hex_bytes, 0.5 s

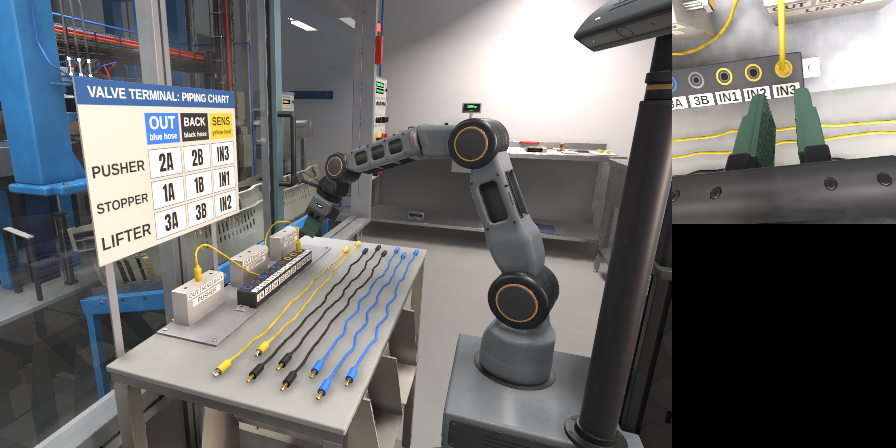R -62 300 1073, -44 89 14, 30 0 95, 19. Base. Camera 408, 0 26 97, 100 -1 0

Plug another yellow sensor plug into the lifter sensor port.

8308AB3F390A4104C1CAE800800800
